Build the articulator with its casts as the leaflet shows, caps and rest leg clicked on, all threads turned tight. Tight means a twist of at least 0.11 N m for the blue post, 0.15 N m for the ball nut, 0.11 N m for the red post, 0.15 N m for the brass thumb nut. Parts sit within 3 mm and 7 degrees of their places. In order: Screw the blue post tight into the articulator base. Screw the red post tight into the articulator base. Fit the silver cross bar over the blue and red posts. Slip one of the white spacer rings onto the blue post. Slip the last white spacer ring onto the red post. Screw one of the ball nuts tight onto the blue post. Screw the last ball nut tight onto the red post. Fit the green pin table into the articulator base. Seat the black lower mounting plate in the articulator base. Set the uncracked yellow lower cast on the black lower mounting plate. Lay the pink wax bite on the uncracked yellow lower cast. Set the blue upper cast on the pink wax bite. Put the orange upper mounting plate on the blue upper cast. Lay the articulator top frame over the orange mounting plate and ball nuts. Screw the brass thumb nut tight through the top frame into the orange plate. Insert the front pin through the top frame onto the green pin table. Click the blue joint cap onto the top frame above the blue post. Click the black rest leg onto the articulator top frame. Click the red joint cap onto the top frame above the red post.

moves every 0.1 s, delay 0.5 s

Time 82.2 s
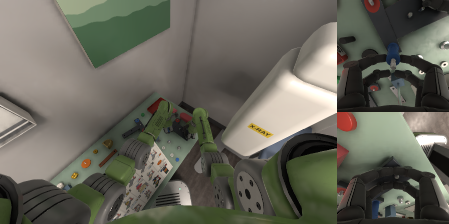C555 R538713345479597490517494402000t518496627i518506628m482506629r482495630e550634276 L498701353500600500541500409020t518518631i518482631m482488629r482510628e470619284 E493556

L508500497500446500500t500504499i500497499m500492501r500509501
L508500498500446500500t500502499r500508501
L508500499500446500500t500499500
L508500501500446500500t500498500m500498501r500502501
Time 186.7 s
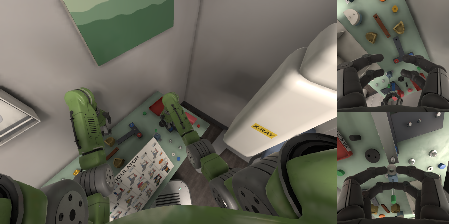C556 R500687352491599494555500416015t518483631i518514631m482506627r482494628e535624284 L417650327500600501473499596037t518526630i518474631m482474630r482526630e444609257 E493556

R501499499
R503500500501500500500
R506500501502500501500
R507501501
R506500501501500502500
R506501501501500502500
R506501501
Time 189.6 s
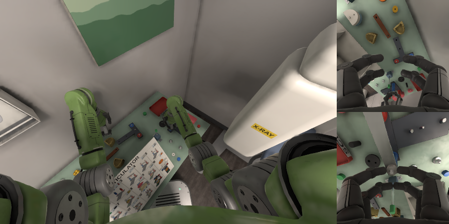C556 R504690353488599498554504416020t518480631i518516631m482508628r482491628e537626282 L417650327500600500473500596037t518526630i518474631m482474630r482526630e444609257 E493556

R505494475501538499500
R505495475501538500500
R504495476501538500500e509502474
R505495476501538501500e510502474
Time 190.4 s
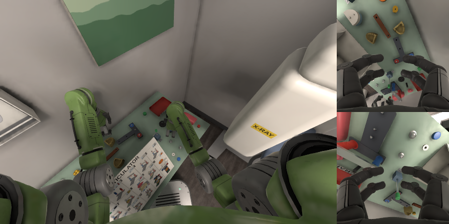C556 R507681337493599509472506404034t518475631i518525631m482525630r482475631e543627262 L417650327500600500473500596037t518526630i518474631m482474630r482526630e444609257 E493556

R504495475503538504500
R504495476503537505500
R504496477504536506500
R504502480504530505500
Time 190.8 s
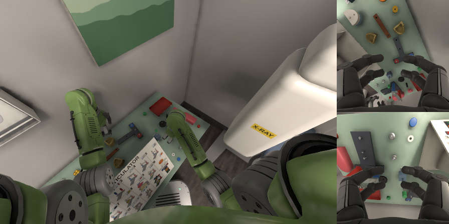C556 R509679327496599516426508434034t518475631i518525631m482525631r482475631e548627251 L417651327500600500473500596037t518526630i518474631m482474630r482526630e444609257 E493556

R503508484503523504500
R502513490501513503500
R501512496
R501508499
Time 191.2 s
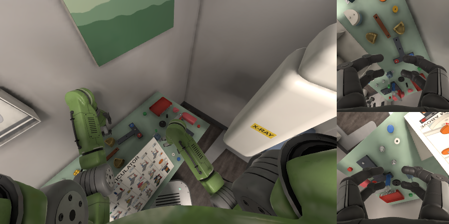C556 R510677318500598522402504482034t518475631i518525631m482525631r482475631e555624241 L417651327500600500473500596037t518526630i518474631m482474630r482526630e444609257 E493556

hold
hold
hold
hold
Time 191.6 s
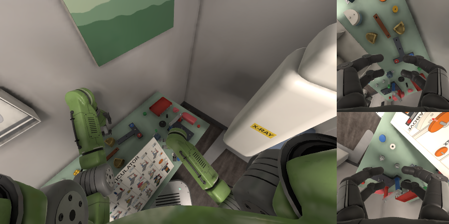C555 R511681314501597524400500504034t518475631i518525631m482525631r482475631e558624238 L417651327500600501473500596037t518526630i518474631m482474630r482526630e444609258 E493556

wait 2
R500505499
R500512498
R500522498
R500530498
R500535499
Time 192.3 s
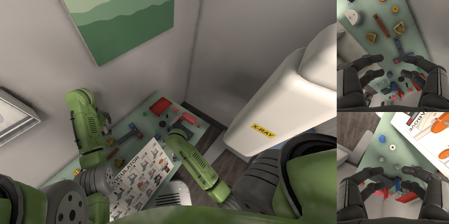C555 R511682314500597524400500503034t518475631i518525631m482525631r482475631e558624238 L417651327500600500473500596037t518526630i518474631m482474630r482526630e444609257 E493556

R501537499
R501537499
R500536499
R500533499
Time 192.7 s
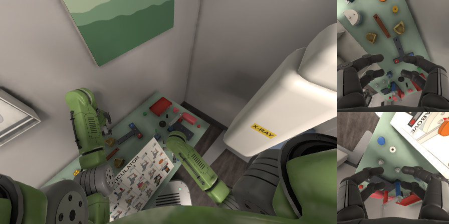C555 R511691313501597524400500503034t518475631i518525631m482525631r482475631e558626238 L417651327500600501473500596037t518526630i518474631m482474630r482526630e444609257 E493556

R501528498
R501520498
R500513499
hold
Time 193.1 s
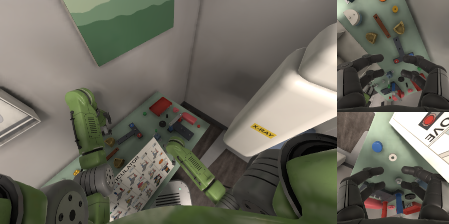C556 R511706313501597524400500503034t518475631i518525631m482525631r482475631e557630239 L417651327500600501473500596037t518526630i518474631m482474630r482526630e444609257 E493556

R501501499
R501501498
hold
Rt500504500i500498500m500497500r500503500
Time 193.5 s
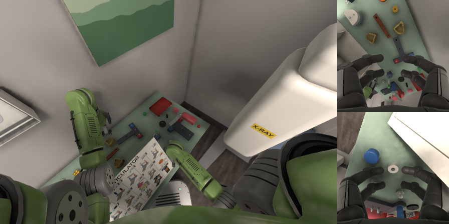C556 R511716313501597524400500503034t518475631i518525631m482525631r482475631e556632240 L417651327500600500473500596037t518526630i518474631m482474630r482526630e444609257 E493556

Rt500510500i500492500m500492500r500508500
Rt500512500i500488500m500488500r500512500
Rt500503500i500494500m500495500r500505500
Rt500498499i500498499m500498498r500502498
Rt500500498i500496497m500497497r500503497
R501499499t500503498i500495497m500495497r500505497
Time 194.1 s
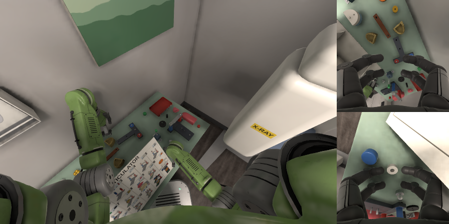C556 R511716313500597524400500503027t518480631i518523630m482522631r482478631e556632240 L417651327500600500473500596037t518526630i518474631m482474630r482526630e444609257 E493556

R501494499t500501499i500499499m500498499r500502499
R500487500t500502500i500498501m500499501r500501501
R501475500t500503500
R501465504500501500500
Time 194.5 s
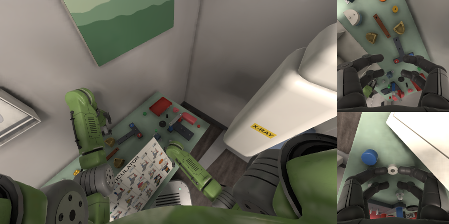C555 R511716313500597524400500503018t518483630i518517629m482515629r482485629e556632240 L417651327500600500473500596037t518526630i518474631m482474630r482526630e444609257 E493556

R506464521500506500500t500503499i500496498m500499500r500501500
R511468539499512500500t500503499i500494497m500498499r500502499
R514473551499516500500m500497499r500503499
R515476556499517499500i500495498m500499500r500502500
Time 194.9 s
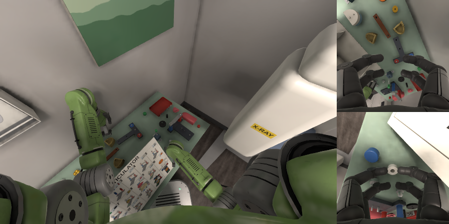C556 R511711313500597524400500503017t518484630i518517630m482513629r482487629e557631239 L417651327500600500473500596037t518526630i518474631m482474630r482526630e444609257 E493556

R516478557499517499500t500504498i500495498m500499499r500501499
R516478556500517500500i500494497m500498499r500501499
R517480556501517500500t500505498i500493497r500502499
R517483556501517499500t500505497i500492497m500497499r500503499
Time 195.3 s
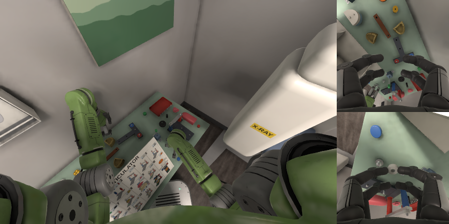C555 R515697327503597523402499517016t518484630i518516630m482511628r482489628e551629246 L417651327500600501473499596037t518526630i518474631m482474630r482526630e444609258 E493556

R517487557501517499500r500502499
R516491557501517499500t500507497i500490496m500497499r500503499
R514495550501515499500
R511497541502512499500
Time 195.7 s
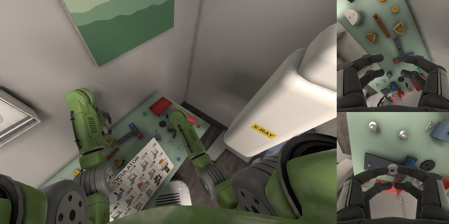C556 R522689351509597521409500541016t518484630i518516630m482509628r482490628e543626265 L417651327500600501473500596037t518526630i518474631m482474630r482526630e444609257 E493556

R507500526502508500500
R505502514502504500500
R502502504
Rt500505497i500493497m500501501r500499501
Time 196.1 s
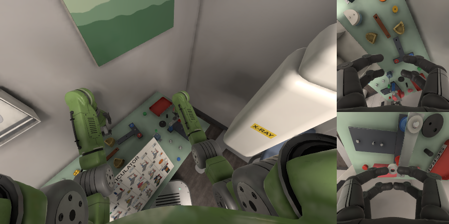C556 R529685374515597518421501562015t518485630i518516630m482507627r482493627e539619288 L417651327500600501473499596037t518526630i518474631m482474630r482526630e444609257 E493556

R500500499500500500500t500503498i500495498m500503502r500497502
hold
hold
hold
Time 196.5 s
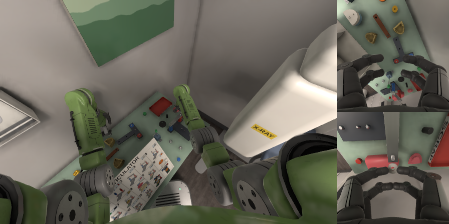C556 R531686382516597518426500568014t518485631i518516630m482507627r482493627e538616296 L417651326500600501473500596037t518526630i518474631m482474630r482526630e444609256 E493556

hold
hold
R500494498
R500491498500500501500
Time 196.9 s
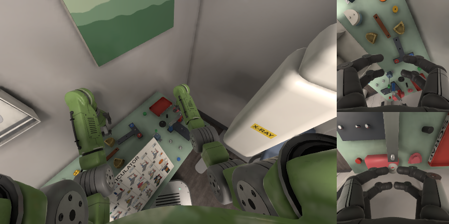C556 R531686382516597518426500568014t518485631i518516631m482509629r482491629e538616296 L417651327500600500473500596037t518526630i518474631m482474630r482526630e444609257 E493556

R500495498497500506500
R500502498493500512500
R501505499494500512500
R501504499496501508500
hold
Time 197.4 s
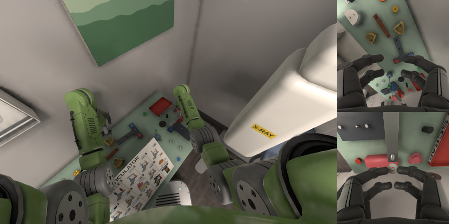C556 R531684382516597518426500568014t518485631i518516631m482510629r482490629e538616296 L417651326500600501473500596037t518526630i518474631m482474630r482526630e444609257 E493556

hold
hold
hold
R501500499
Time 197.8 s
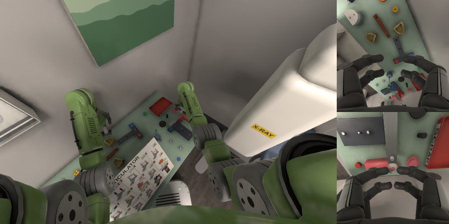C556 R531685382503599511427495568014t518485631i518516631m482510629r482490629e541614299 L417651327500600500473500596037t518526630i518474631m482474630r482526630e444609257 E493556

hold
hold
R500499499
hold
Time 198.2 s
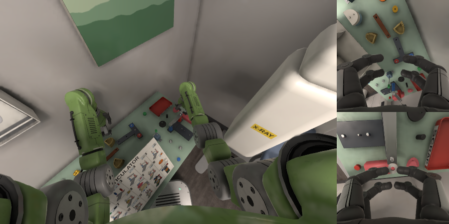C556 R530686382501599510427494568014t518485631i518516631m482510629r482490629e541614299 L417651326500600501473500596037t518526630i518474631m482474630r482526630e444609257 E493556

hold
hold
R501495499499500501500
R501492499497500502500
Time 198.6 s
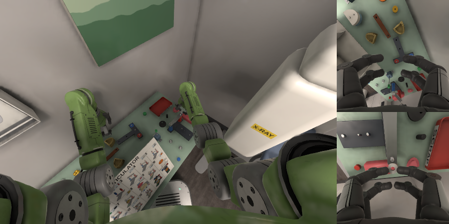C556 R531686382502600510427494568014t518485631i518516631m482510629r482490629e541614299 L417651326500600500473500596037t518526630i518474631m482474630r482526630e444609256 E493556

R501496500492500506500
R501504500486501509500
R501507500486501509500i499495498
R501505500491501506500t501504498i499494498m500499500r500501500
R501502499496501503500i499495498
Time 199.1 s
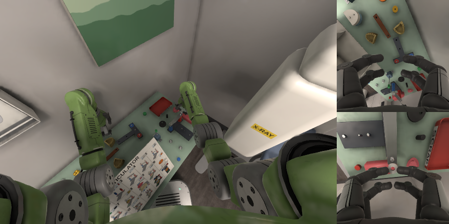C556 R531684382500600508427495569014t518485631i518516631m482510629r482490629e542613300 L417651327500600501473500596037t518526630i518474631m482474630r482526630e444609257 E493556

Ri499495498m500501500r500499500
Rt500503498i499495497m500501500r500499500
Ri499495497
Ri499495497
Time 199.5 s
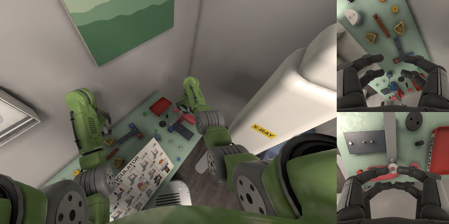C556 R530687381489599491429499570014t518485631i518516631m482510629r482490629e544605312 L417651326500600500473500596037t518526630i518474631m482474630r482526630e444609256 E493556

hold
hold
R499500498
R498500495
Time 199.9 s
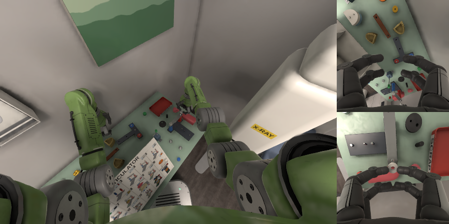C556 R531687381488599490429499570014t519485631i518516631m482510629r482490629e544604313 L417651326500600501473499596037t518526630i518474631m482474630r482526630e444609256 E493556

R497499494
R496499494
R496500494
R497502495
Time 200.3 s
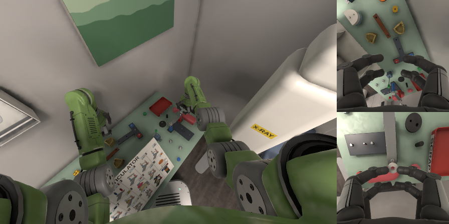C556 R530687381488599490429499570014t519485631i518516631m482510629r482490629e544604313 L417651326500600500473500596037t518526630i518474631m482474630r482526630e444609256 E493556

R499504497
R500505499
R501505499
R501505499
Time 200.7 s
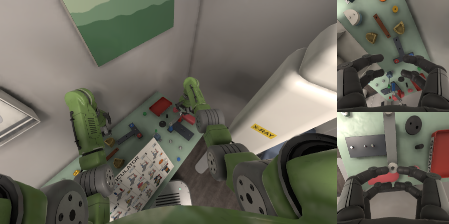C556 R529687380488599490429498570014t519485631i518516631m482510629r482490629e543606311 L417651326500600501473500596037t518526630i518474631m482474630r482526630e444609257 E493556

R501505498
R500505498
R500504499
R500504499
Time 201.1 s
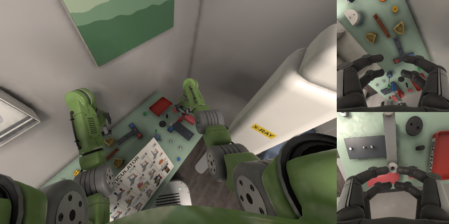C556 R528689379488599490429499570014t519485631i518516631m482510629r482490629e543606311 L417651326500600500473500596037t518526630i518474631m482474630r482526630e444609256 E493556

R500503499
hold
Ri500494498m500499500r500501500
Rt500504499i500493497m500498499r500502499
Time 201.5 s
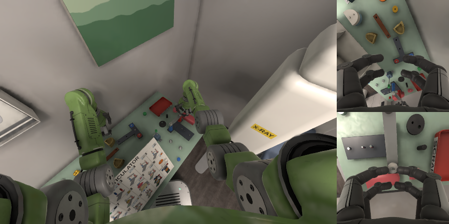C556 R528692379488599490429499570014t519485631i518516631m482510629r482490629e543607312 L417651326500600501473500596037t518526630i518474631m482474630r482526630e444609256 E493556

hold
Rt500502500i500497499m500499500r500501500
R501501498t500499500i500501500m500502501r500498501
Rm500503501r500497501
Rt500498500i500502500m500504500r500496500
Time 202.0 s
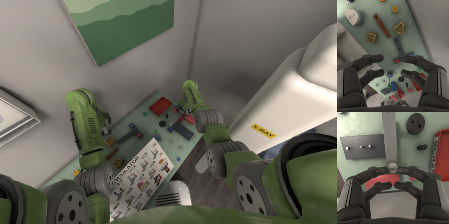C556 R528692380488599490429498570015t519485630i518516630m482509628r482491628e543607312 L417651327500600501473500596037t518526630i518474631m482474630r482526630e444609257 E493556

R500497498t500497500i500503500m500504500r500496500
R500491498t500495500i500505500m500505500r500495500
R498483493t500491500i500509500m500512501r500488501e499503491
R495477486501499500500i500508500m500512501r500488501
R488482472501497499500t500495500i500505500r500490501
R481491457502495498500m500505501r500495501
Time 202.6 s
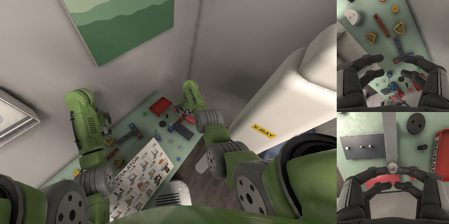C556 R528693379488599490429499570018t519484630i518517630m482512629r482489629e543607312 L417651326500600500473500596037t518526630i518474631m482474630r482526630e444609256 E493556

R477498447503494497500
R476501444503493497500
R476504444502493497500
R476507445502494498500
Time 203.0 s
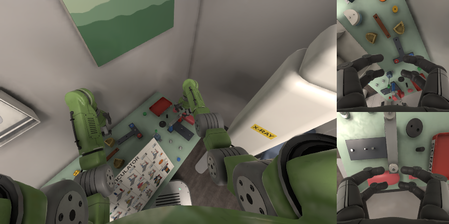C556 R527686376489599491428498570035t519475630i518526630m482523630r482477630e542610303 L417651326500600500473500596037t518526630i518474631m482474630r482526630e444609256 E493556

R480519455502494498500
R486536467502494497500
R492543480501494497500
R495540488501495498500
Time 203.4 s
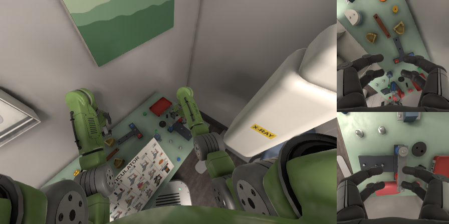C556 R518685355494600495422498563037t519474630i518526630m482526630r482474630e541617281 L417651327500600500473500596037t518526630i518474631m482474630r482526630e444609257 E493556

R497529494502497499500
R499519494
R500508497501499500500
hold
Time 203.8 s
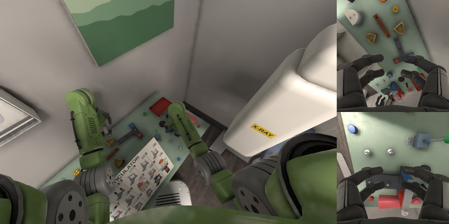C555 R510696339498600498417500556037t519474630i518526630m482526631r482474630e541623269 L417651327500600500473500596037t518526630i518474631m482474630r482526630e444609257 E493556

hold
R500500499
R500500499
hold
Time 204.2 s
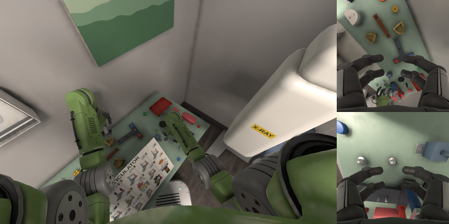C556 R509707336500600500415500553037t519474630i518526630m482526631r482474630e541626268 L417651327500600500473500596037t518526630i518474631m482474630r482526630e444609257 E493556

hold
R500505499
R499511499
R499519499
R500523499
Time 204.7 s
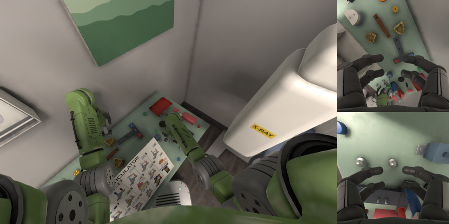C556 R509707336500600500415500552037t519474630i518526630m482526631r482474630e541626268 L417651327500600500473500596037t518526630i518474631m482474630r482526630e444609257 E493556

R501520499
R501512500
R501505499
hold
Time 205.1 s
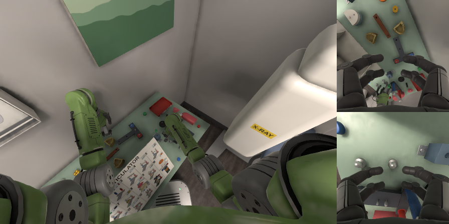C556 R509710336500600500415500553037t519474630i518526630m482526631r482474630e540627269 L417651327500600501473500596037t518526630i518474631m482474630r482526630e444609257 E493556

hold
Rt500508500i500495500m500495500r500505500
Rt500513500i500489500m500489500r500511500
Ri500488500m500488500r500512500
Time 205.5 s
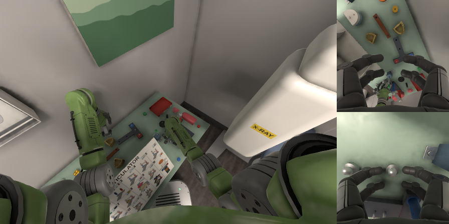C556 R509718336500600500415500552037t519474630i518526630m482526630r482474630e539628270 L417651327500600500473500596037t518526630i518474631m482474630r482526630e444609257 E493556

Rt500499499i500499499m500499499r500501499
Rt500499498i500497497m500499498r500501498
Rt500502497i500493495m500496496r500504496
R501496500t500504497r500506496
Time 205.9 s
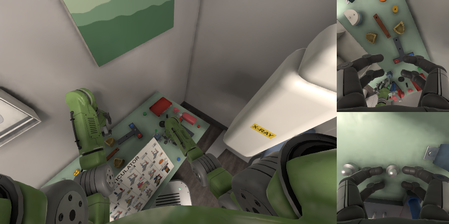C556 R509718336500600500415500552030t519478630i518524630m482524630r482476630e539628270 L417651327500600501473500596037t518526630i518474631m482474630r482526630e444609257 E493556

R500490499t500505499i500495499m500496499r500504499
R500480499t500503500i500498501m500500502r500500502
R501467499
R501462500500494500500i500496499m500501501r500499501
